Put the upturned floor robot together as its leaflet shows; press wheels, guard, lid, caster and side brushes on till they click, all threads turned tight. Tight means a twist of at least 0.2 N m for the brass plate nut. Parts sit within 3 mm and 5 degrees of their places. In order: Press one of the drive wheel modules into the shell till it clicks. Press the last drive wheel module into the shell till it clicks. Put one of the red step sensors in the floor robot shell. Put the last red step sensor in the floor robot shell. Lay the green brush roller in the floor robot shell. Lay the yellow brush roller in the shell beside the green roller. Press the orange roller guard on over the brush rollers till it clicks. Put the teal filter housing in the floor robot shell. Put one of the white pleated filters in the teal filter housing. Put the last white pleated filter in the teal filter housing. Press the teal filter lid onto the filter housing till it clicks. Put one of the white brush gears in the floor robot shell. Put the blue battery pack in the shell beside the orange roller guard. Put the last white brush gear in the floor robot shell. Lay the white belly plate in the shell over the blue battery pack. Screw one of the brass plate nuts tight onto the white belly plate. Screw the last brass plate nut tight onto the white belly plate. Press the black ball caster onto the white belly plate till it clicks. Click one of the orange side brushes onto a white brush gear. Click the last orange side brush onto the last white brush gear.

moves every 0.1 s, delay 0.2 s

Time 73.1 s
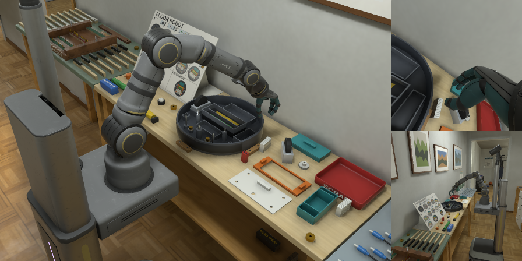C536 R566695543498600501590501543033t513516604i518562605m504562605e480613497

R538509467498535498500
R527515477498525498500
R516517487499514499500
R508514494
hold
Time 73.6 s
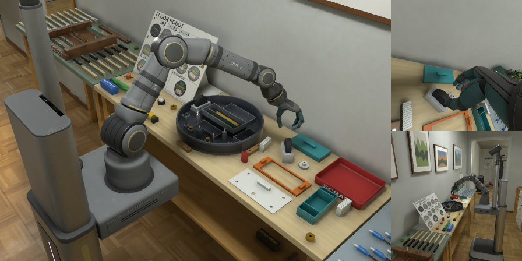C536 R581698529499600500600501494033t513516604i518562605m504562605e484620509

hold
hold
R500501500
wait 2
R500500500
hold
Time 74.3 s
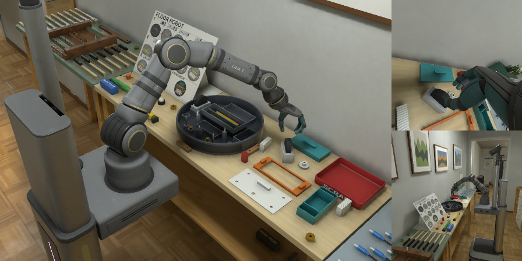C536 R582701528500600500600500491033t513516604i518562605m504562605e486623511

R500502500
R501507499500499500500
R502517498500498500500
R502529497
R502534498500498500500
R501533498
R500526499
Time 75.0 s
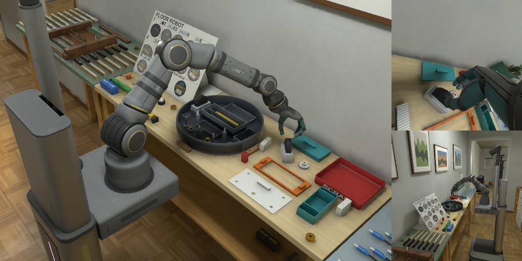C536 R583705528500600500600500492033t513516604i518562605m504562605e488624511

R500518499
hold
hold
hold
hold
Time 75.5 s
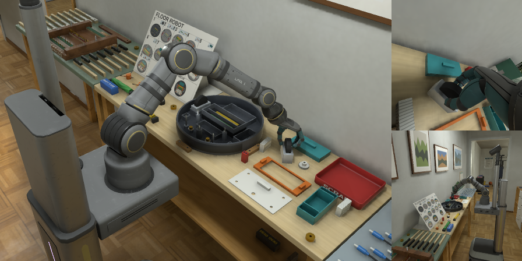C536 R583715527499600500600500493033t513516604i518562605m504562605e491628513

R500501500t500503500i500497500m499498500
R500501499t500505500i500495500m499495500
Rt500505500i500495500
Rt500505500i500494500m500495500
Rt500504500i500494500m500495500
Rt500504500i500494500m500495500
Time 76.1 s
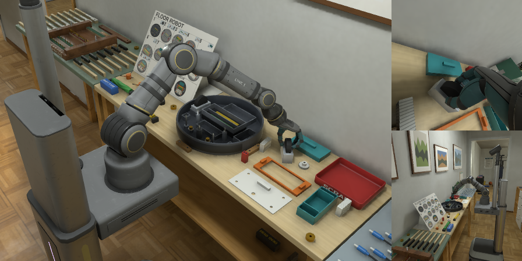C536 R583716527500600500600500493025t513520604i518558605m503558605e491628513

Rt500504500m500495500
Rt500504500i500500499m500495500
R500500500t500501500i500498500m501500500
Rt500505499i500495499m500499499
Rt501509497i500492498m500498498
Rt501512496i500491497m500496498
hold
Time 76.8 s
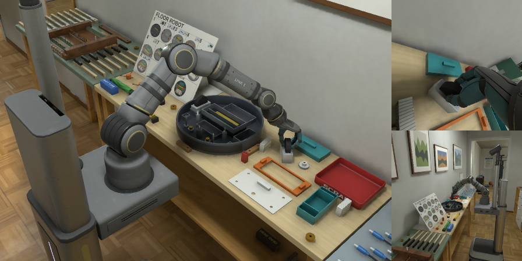C536 R583716527500600500600500493016t513524605i518552606m504553606e491628513

Rt501512497i499491497m500496499
R500496500
R500490500
R499478501500501499500
R497463502500502499500
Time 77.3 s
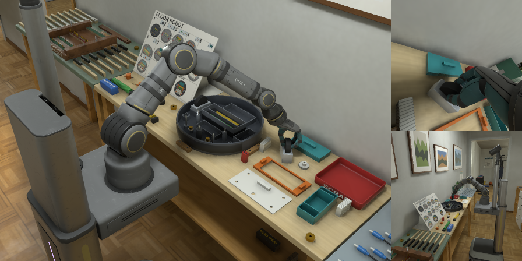C536 R583715527499600500600500493014t513525604i518551605m503552605e491628513

R485454509498510499500
R468455520496521499500
R450464531494533498500
R438477539493541497500
R433488541492545495500
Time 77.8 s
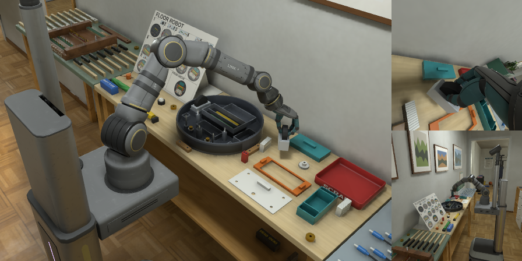C536 R577702531500600498598499481014t513525605i518551605m503552605e483624515

R433497541492545493500
R442506535493539493500
R456515526494529495500
R473518516496518497500
R487516508
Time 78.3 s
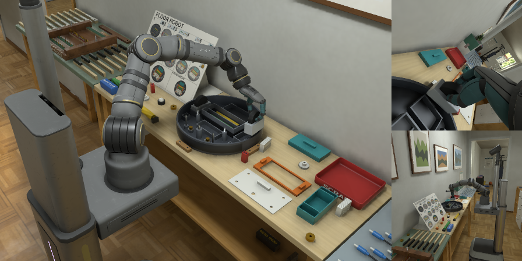C536 R553699545503599488573490432014t513525605i518551605m503552605e464632531

R495511503
hold
hold
hold
hold
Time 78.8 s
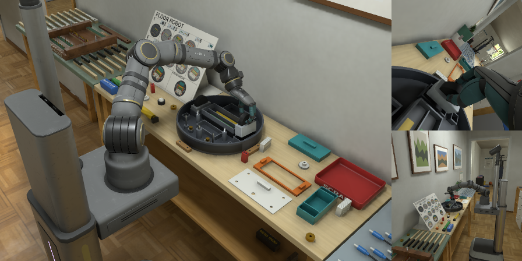C536 R548704548504599485565486425014t513525605i518551605m503552605e462638536

hold
R500501500
R500502500499500501500
R500505500
R501505500
R501505499
R501503499
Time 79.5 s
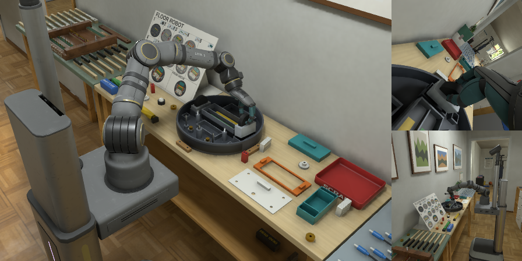C536 R548705548503599484565486425014t513525605i518551605m503552605e463639536

R502501500
R502500501
R502499502
R500499502501500500500
R500500500503500501500
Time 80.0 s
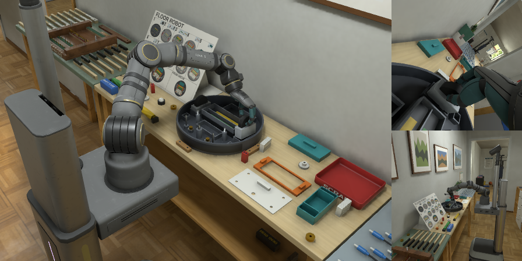C536 R548706549503599484565486425014t513525605i518551605m503552605e463640536

R500500498505499501500
R501501496507500502500
R501501495509500502500
R502502494509500502500
R502502494509500502500
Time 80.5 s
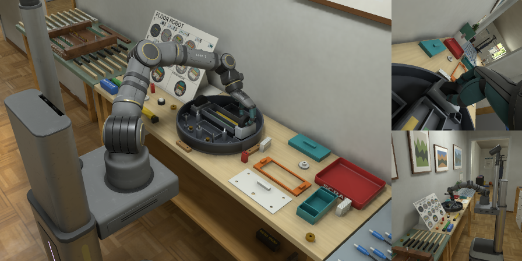C536 R548707549502599488565490425014t513525605i518551605m503552605e463638536

R501503495507500502500
R501504496
R500505497
R500505498
hold
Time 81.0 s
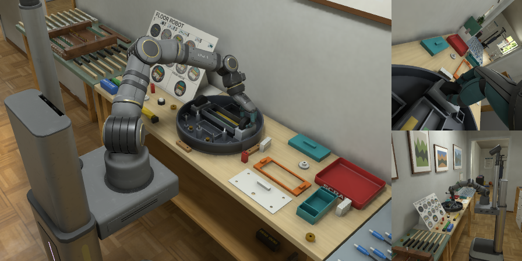C536 R549708547499600499565500424014t513525605i518551605m503552605e464634533

hold
hold
R501502499t501516495i500490497m501495498
R501505499t502526489i499483493m501491496
R501508499t504533484i499478490m501489495
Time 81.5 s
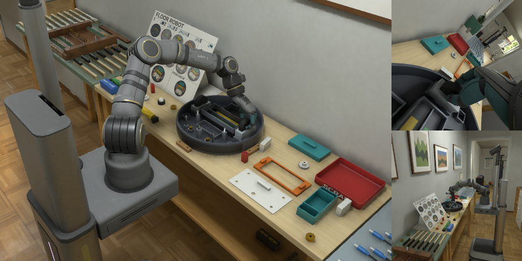C536 R549709547499600499565500424014t513525605i518551605m503551605e464634533

R500510500t504533483
R500509500i499477489m500488495
R500507500
R500508500t504532484
R500508500
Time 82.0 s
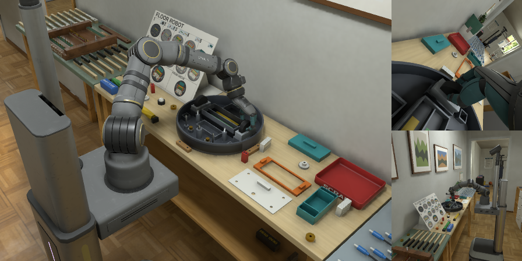C536 R549711547499600499565500424012t513527604i518551606m503551605e464635534

R500508500
hold
R500507500
R500506500
R500506500
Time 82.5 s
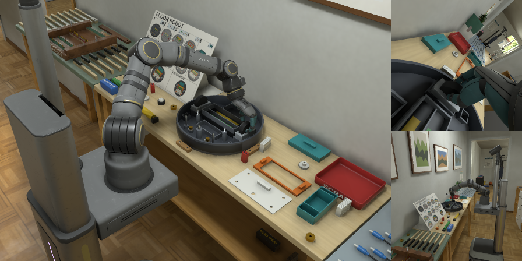C536 R549712547499600499565500424012t513527604i519550606m503551605e464636534

R500506500
hold
hold
hold
R501501500t501517494i498488496m501494498
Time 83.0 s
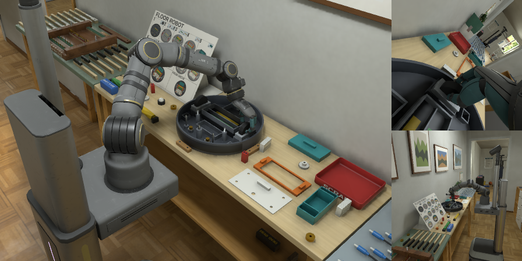C536 R549713547499600499565500424012t513527604i519550606m503551605e464636534

Rt501500500i500499500m500499500
R501502500t500499500i500501500m500501500
Rt500499500i501502500m499502500
R500502500t500499500i500502500m500502500
R500500500t500498500i500502500m500503500
R500494500t500492500i500509500m500508500
R500486500i499511499m500508500
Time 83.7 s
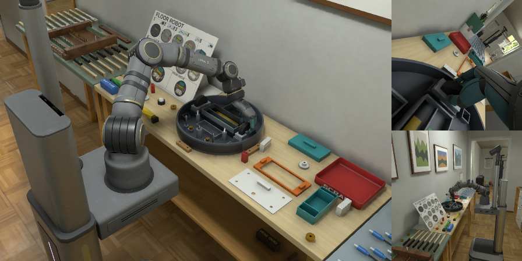C536 R549713547499600499565500424017t513524604i519553606m503553605e465636534

R499471501500497500500t500495500i499509499
R496459505500493500500i499503500m501502500
R487457514500481500500i499499500
R477464524500469500500
R469477531500459500500
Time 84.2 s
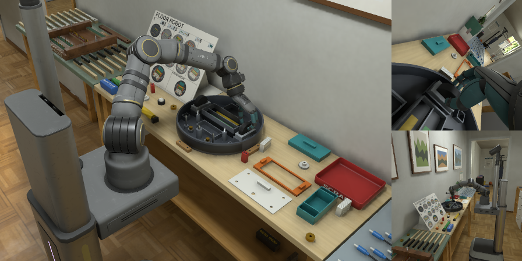C536 R548707547499600499567500426033t513517604i518563605m503562605e463633532

R465488535500455500500
R464496537501453501500
R464499537501453501500
R464500537501453501500
R464500537501453500500
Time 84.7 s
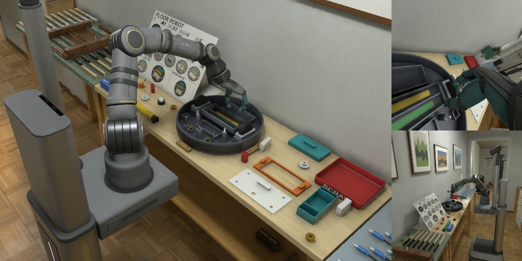C536 R537697559499600499594500467032t513517604i518562605m504562605e453621523

R464500537501452500500
R465499537501452500500
R465499537501453501500
R465499536501453501500
R465499537501453500500
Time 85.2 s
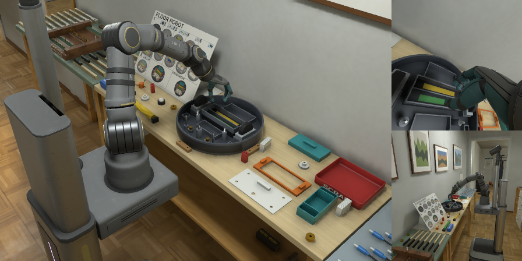C536 R523697573499600499595501531032t513517604i518562605m504562605e452613512

R465499537501453500500
R465498537501453500500
R466498537501453501500
R466498537501452501500
R465498537502452501500
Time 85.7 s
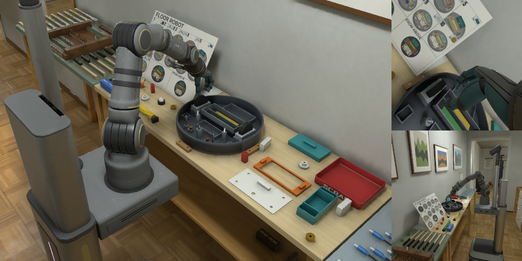C536 R509698588500600498558501581032t513517604i518562605m504562605e461611507

R465498538502452502500
R465498538502452502500
R465498538501452502500
R465500537501453502500
R466506536501454502500
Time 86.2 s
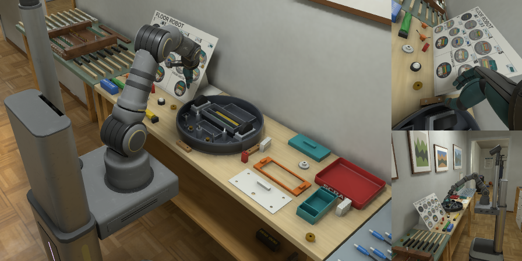C536 R495697602501600499497502600032t513517604i518562605m504562605e475616510

R469514533501458502500
R477524524501468501500
R486530514501480501500
R494527506
R498519501
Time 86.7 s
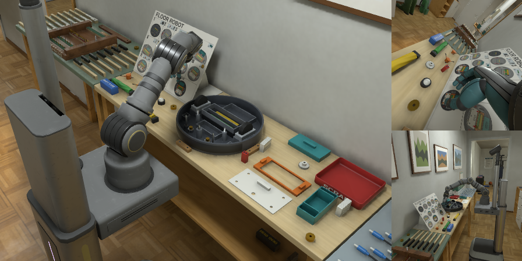C536 R482701616500600499442501581032t513517604i518562605m504562605e484632523

hold
R501504499
hold
hold
hold
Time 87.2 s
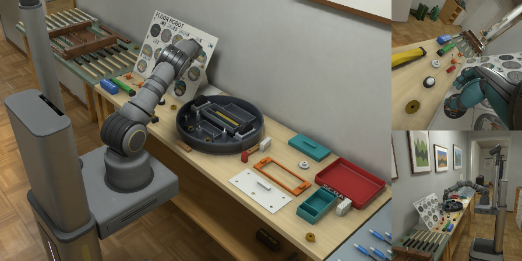C536 R480708618500600500435500576032t513517604i518562605m504562605e485638526

B500501500
B498509499
B494523499
B490538498
B488549497
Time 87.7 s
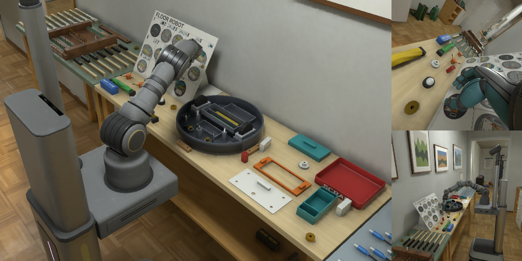C536 R479708619499600500435499576032t513517604i518562605m504562605e485638527

B487553496
B487551497
B489543498
B492530498
B497514499
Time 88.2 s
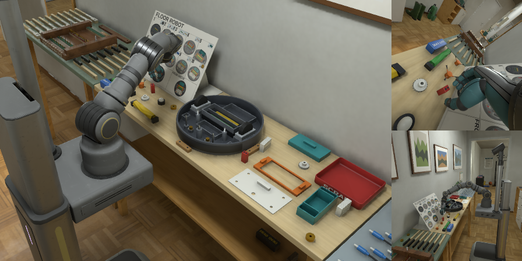C536 R459708633500600500436500577032t513517604i518562605m504562605e465638540

hold
hold
hold
hold
hold
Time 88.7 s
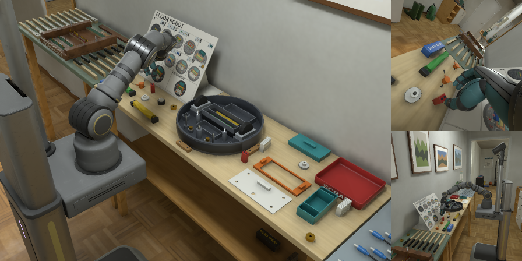C536 R455708636500600500436500577032t513517604i518562605m504562605e459638545

hold
R501501499500503500500
R501503499500507500500
R501507499500514500500
R501511499500520500500
R501516499500525500500
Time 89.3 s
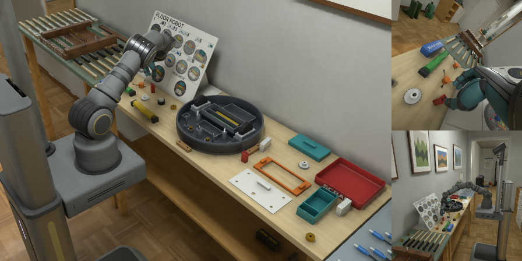C536 R455709636500600500439500579032t513517604i518562605m504562605e459638545

R502521498500527500500
R501522498500521500500
R501521498
R501516499
R501510500501502499500
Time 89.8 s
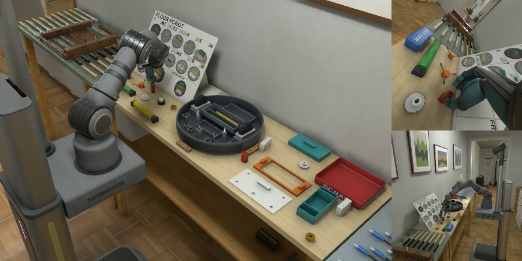C536 R455716636500600500466500594032t513517604i518562605m504562605e456634544

hold
hold
R500500499500500500500
hold
hold
hold
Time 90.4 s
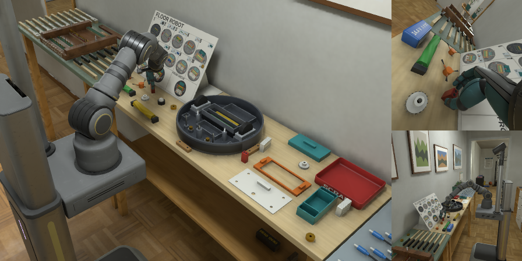C536 R455720636500600500469500595032t513517604i518562605m504562605e456634544

R502500499t500503500i500498500m500497500
R502501500t500505500i500496500m500495500
Ri500496500m500495500
Rt500504500i500496500m500495500
R501500499t500504500i500496500m500495500
Rt500504500i500496500m500495500
R501499499t499504500i500496500m500495500
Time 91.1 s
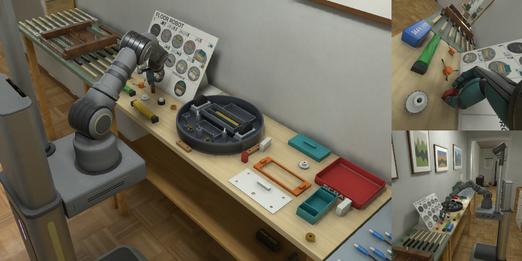C536 R456720636500600500469500595023t513521604i518558605m504556605e456635545

Rt499499500i500495500m500499500
Rt499501500i500499500m500498499
Rt500506498i500498499
Rt501511497i500497498m500496498
R501494499t501513496i500495498
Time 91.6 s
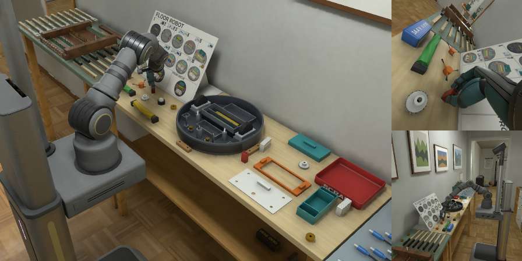C536 R456720636500600500469500595018t513522605i518553606m504553606e456635545

R501487499t501511497i500494498m500495498
R501474499
R503462496500502501500
R510453485500508502500
R520452471500516504500
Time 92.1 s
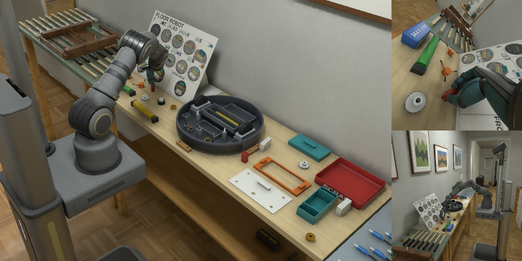C536 R456717636500600500469500595016t513525604i518553605m503553605e456633544

R531462456500525505500
R540475444499531507500
R545488437498535507500
R547495434498536508500
R547499433497537508500
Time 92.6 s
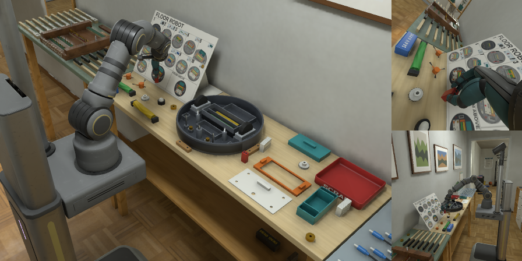C536 R463701625496600501490499600016t513525604i518553605m503552605e452620531

R548500433496537508500
R548501433495537509500
R547503434495537509500
R544509438495534508500
R538516445495530507500
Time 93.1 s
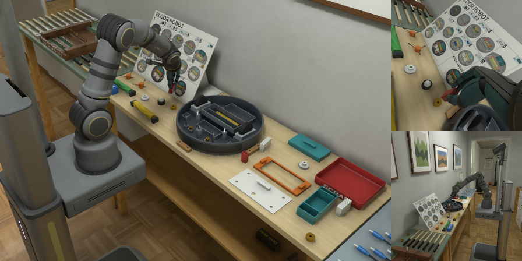C536 R481700600485599502539504592016t513525604i518553605m503552605e447611517

R527522461496521505500
R516525478497512503500
R507521491
R503515497
hold
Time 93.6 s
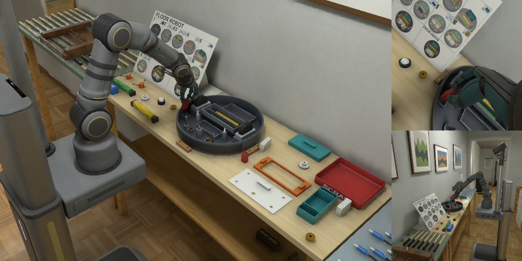C536 R494706581477597504568513572016t513525604i518553605m503552605e446609514

hold
hold
hold
hold
R500502500499501498500
R499504500499501496500
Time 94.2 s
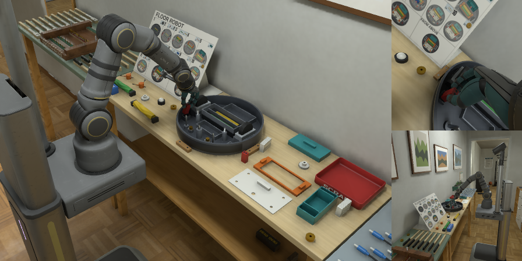C536 R495710580477597503569514571016t513525604i518553605m503552605e448610515

R499505500499501496500
R499505500
R500504500
R501503500
R503501500
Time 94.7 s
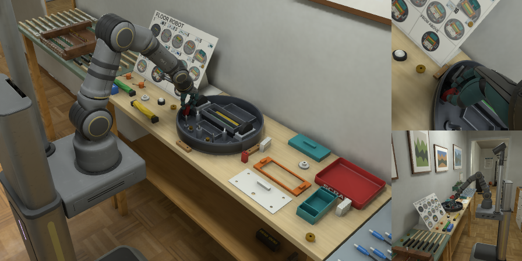C536 R495711580481598502571512570016t513525604i518553605m503552605e447610516

R504500500500500499500
R502500500499500496500
R499501500499500492500
R496501500498500489500
R494501500498500487500
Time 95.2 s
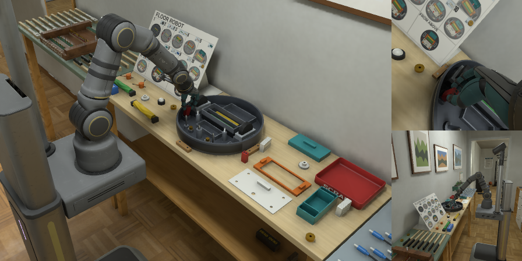C536 R495712580483599502571511570016t513525604i518553605m503552605e448611516

R494501501498500486500
R494502501498500486500
R495502501499500489500
R497503500
R498505500
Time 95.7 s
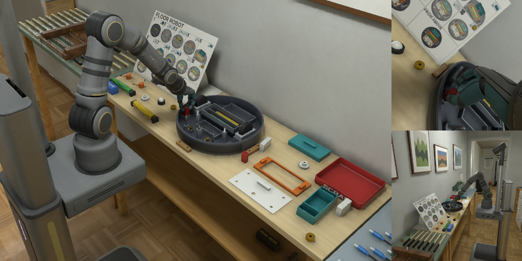C536 R494713580500600499572500570016t513525604i518553605m503552605e439610521

R500507500
R500507500
R500507500
R500507499
R500507499
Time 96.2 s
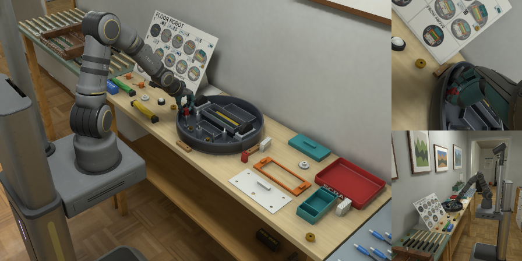C536 R493715581504600499572497570016t513525604i518553605m503552605e436610524

hold
R500503499
hold
hold
hold
